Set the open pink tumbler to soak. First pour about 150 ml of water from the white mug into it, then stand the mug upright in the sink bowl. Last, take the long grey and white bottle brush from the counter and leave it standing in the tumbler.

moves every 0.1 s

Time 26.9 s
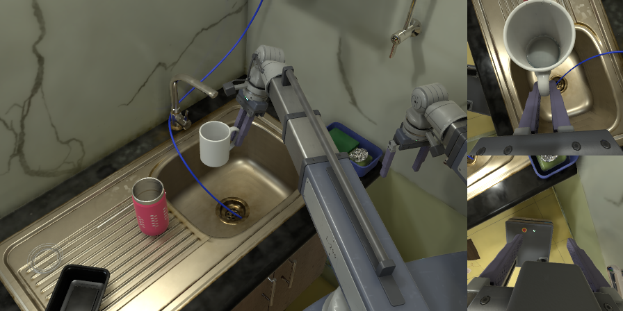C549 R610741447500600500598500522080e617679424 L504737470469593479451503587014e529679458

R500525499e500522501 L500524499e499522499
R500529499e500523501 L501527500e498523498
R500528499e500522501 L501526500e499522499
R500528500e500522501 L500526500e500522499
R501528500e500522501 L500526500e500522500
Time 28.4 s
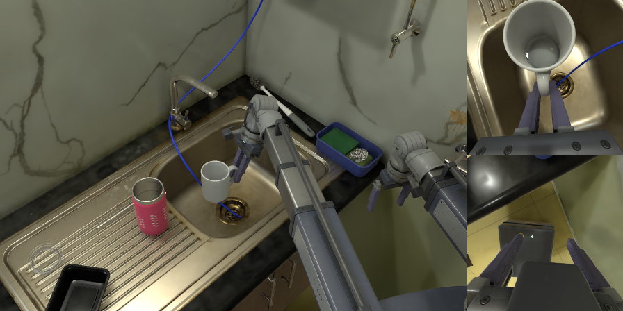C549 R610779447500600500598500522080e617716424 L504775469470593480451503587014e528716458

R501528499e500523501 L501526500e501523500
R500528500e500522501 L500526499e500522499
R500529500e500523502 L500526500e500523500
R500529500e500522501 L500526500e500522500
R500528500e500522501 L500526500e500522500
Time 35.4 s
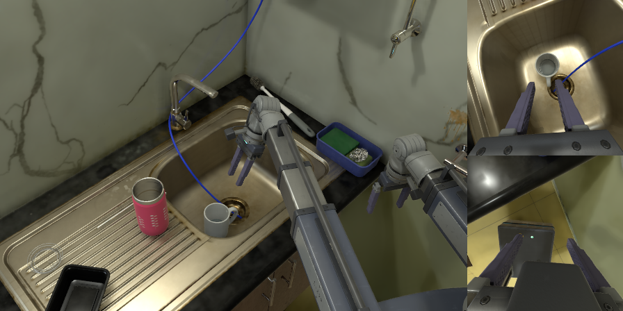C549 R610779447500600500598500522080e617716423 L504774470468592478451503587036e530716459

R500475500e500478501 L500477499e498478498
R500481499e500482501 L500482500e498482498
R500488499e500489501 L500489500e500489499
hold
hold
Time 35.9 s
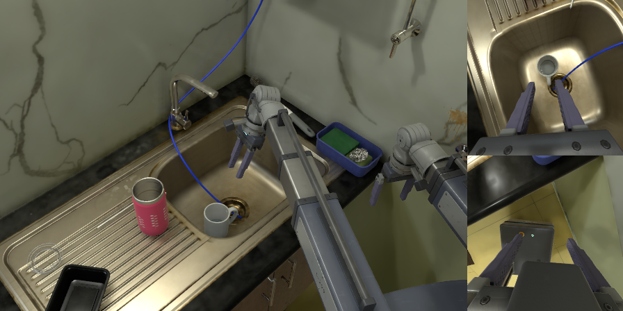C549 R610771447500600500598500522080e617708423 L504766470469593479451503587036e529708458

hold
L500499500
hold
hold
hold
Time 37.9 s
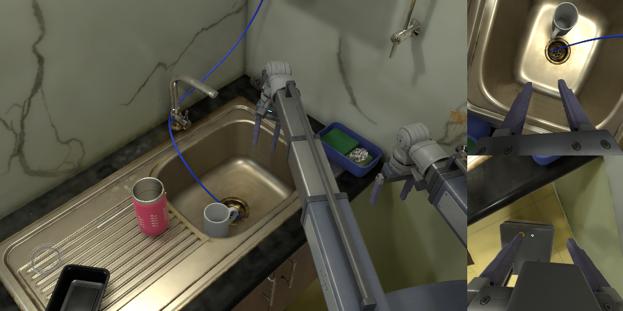C549 R610771447500600500598500522080e617708423 L528769499491598482405497532046e537708486

L521501526505482498500
L520501526505481498500
L519501526504482498500
L520501526504482498500
L520500526505482498500
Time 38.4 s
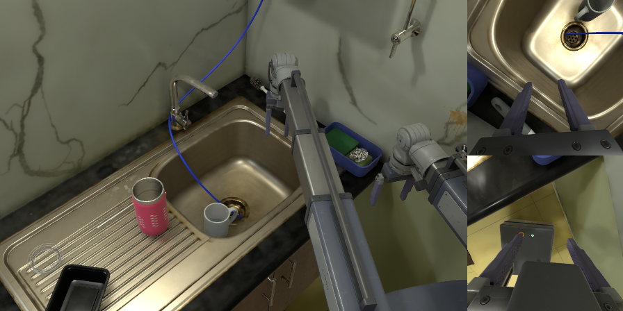C549 R610771447500600500598500522080e617708423 L538770513499599488400499499046e541708496

L520500526505482498500
L519500526505482498500
L520499527505482498500
L520499527505482498500
L520499526505482498500
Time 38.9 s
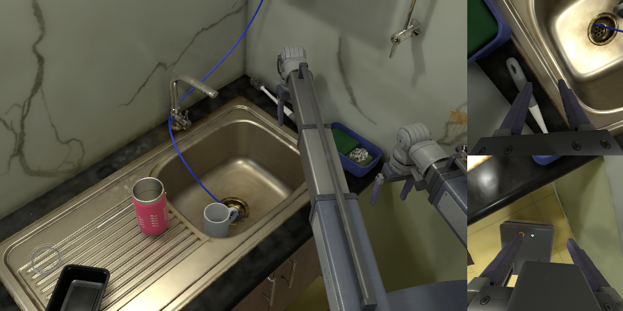C549 R610771447500600500598500522080e617708423 L549771527505600497406504466046e548708504

L517499524504483499500
L515499521503485499500
L512498516503489499500
R500499500 L508498509502493499500
L503498504
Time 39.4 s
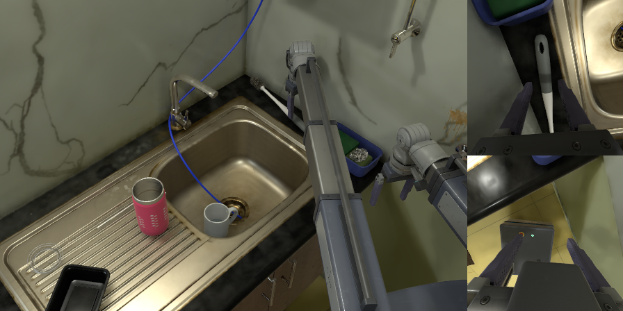C549 R610771447500600500598500522080e617708423 L557771537507600504417508445046e553708509

hold
hold
hold
hold
hold
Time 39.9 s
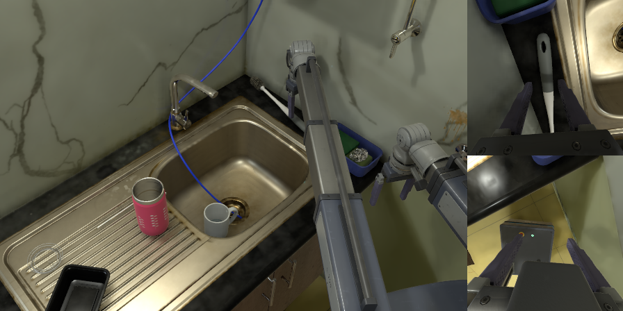C549 R610771447500600500598500522080e617708423 L557771537507600504417508445046e553708510

L499499499
hold
hold
L500499499
hold
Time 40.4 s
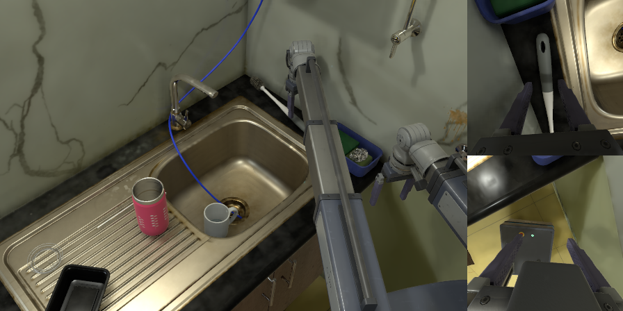C549 R610771447500600500598500522080e617708423 L557771537507600504417508445046e553708510

hold
hold
hold
R500500499 L500500500
R500506499e500507501 L500506500e500507499
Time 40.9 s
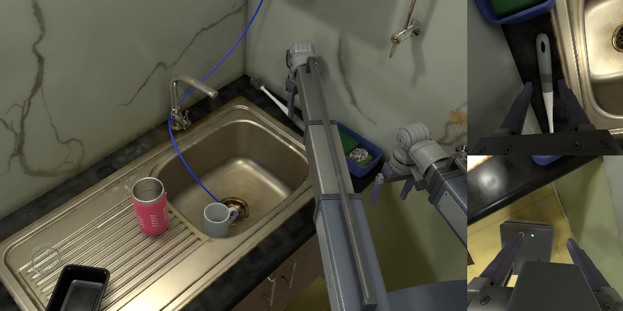C549 R610771447500600500598500522080e617708423 L557771537507600504417508445046e553708510

R500514500e500515501 L500514499e500515499
R500520500e500521502 L500520499e500521498
R500519500e500520501 L500519500e500520499
R500513499e500514501 L500513500e500514499
hold
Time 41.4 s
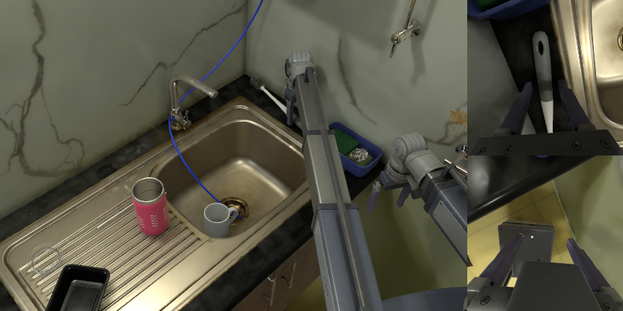C549 R610780447500600500598500522080e617717423 L557779537507600504417508445046e553717510

L500499499
hold
hold
R500499500
hold
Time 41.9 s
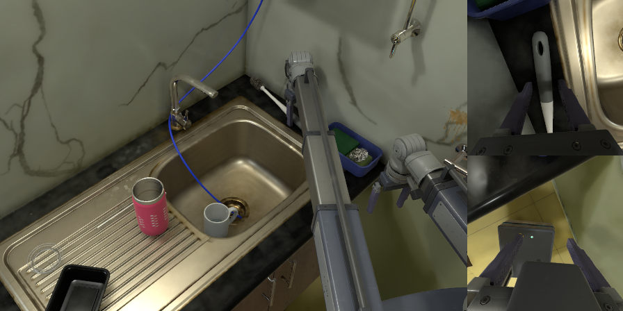C549 R610780447500600500598500522080e617717423 L557779537507600504417508445046e553717510

hold
hold
L500499500501500500460
L500499500501500500460
L500499499500500500460
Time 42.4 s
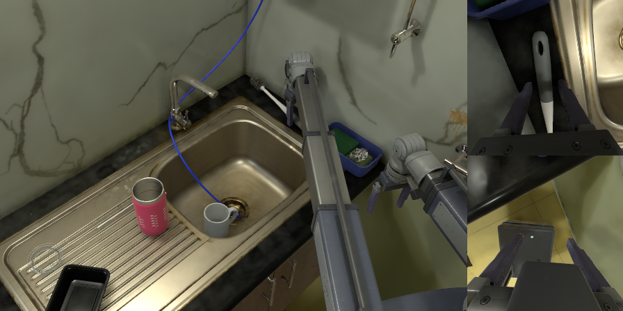C549 R610780447500600500598500522080e617717423 L557779537507600505417509445046e553717509

hold
L500499499500500500460
L500499500500500500467
hold
hold
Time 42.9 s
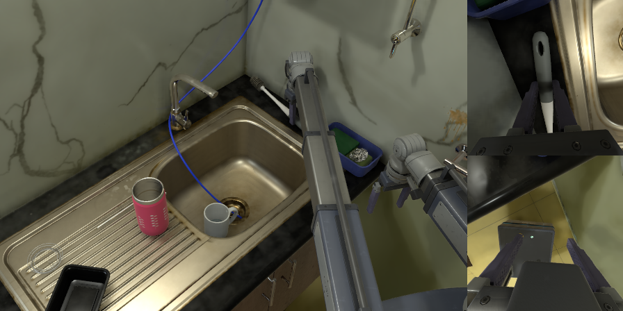C549 R610780447500600500598500522080e617717423 L557779537507600505417509445024e553717509

hold
hold
hold
hold
R500496499e500497501 L500495499e500497500
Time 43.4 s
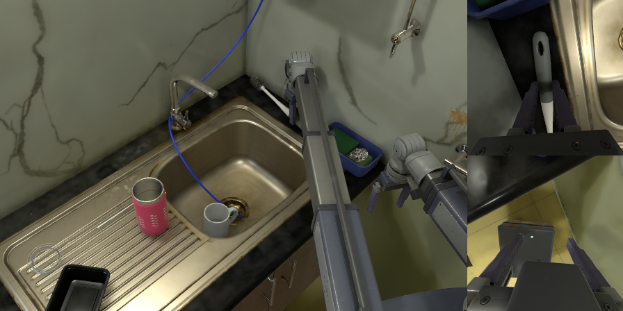C549 R610780447500600500598500522080e617717423 L557779537507600505417509445024e553717509

R500488499e500489501 L500488499e500489500
R500480500e500482501 L500479499e499482500
R500473500e500477502 L500473500e499477499
R500471499e500477501 L499470500e499477499
R500471499e500477501 L499470500e499477499
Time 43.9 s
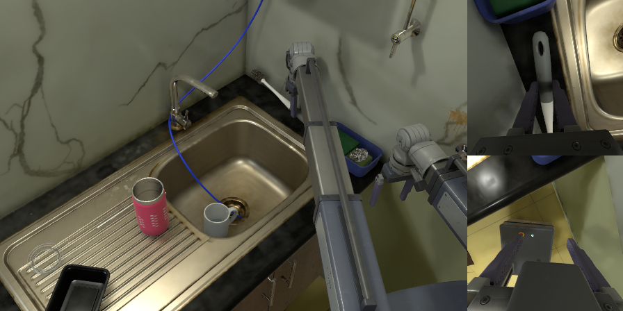C549 R610770447500600500598500522080e617708423 L557770537508600505417509445024e553708509

R500474500e500478501 L500473499e500478499
R500480500e500481501 L500480499e501481500
hold
hold
L500500500
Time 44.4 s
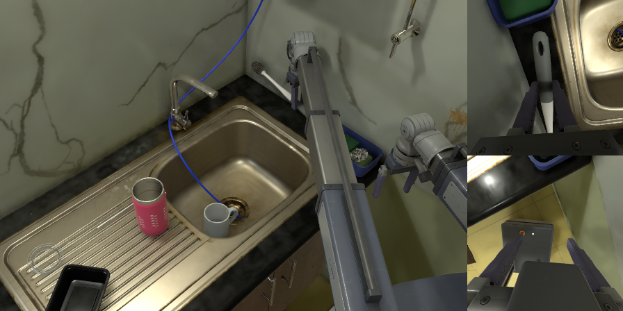C549 R610763447500600500598500522080e617700424 L556763537507600505417509445024e553700509

hold
hold
hold
hold
hold
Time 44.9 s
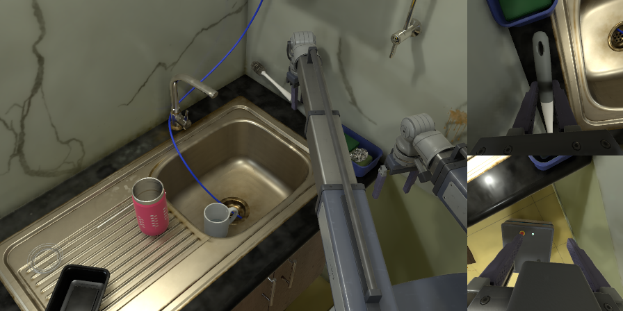C549 R610763447500600500598500522080e617700424 L556763537507600505417509445024e553700509

hold
hold
hold
hold
hold
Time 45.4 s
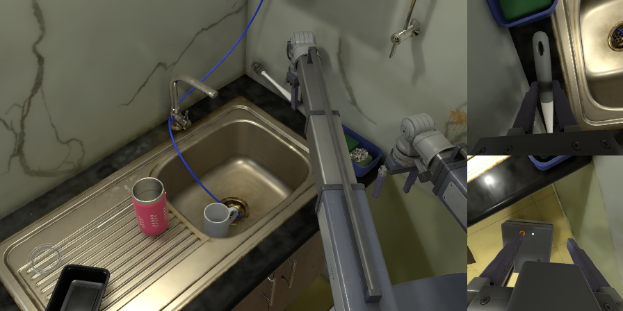C549 R610763447500600500598500522080e617700424 L556763537507600505417509445024e553700509

hold
L496499494500502501500
L491499487499504503500
L484499477497507506500
L478499470495510508500
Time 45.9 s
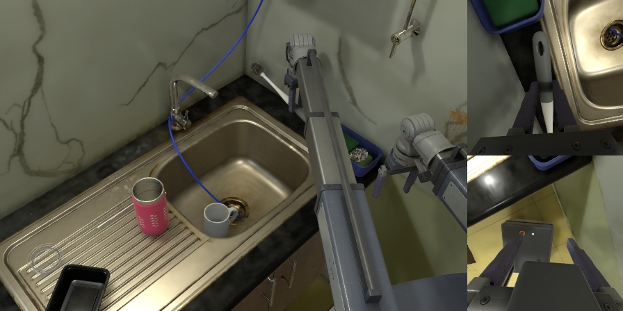C549 R610763447500600500598500522080e617700424 L553763532503600502414504450024e552700506

L473498464493512510500
L471497462492513511500
L472495463491512511500
L473493463491512512500
L474491465491512512500
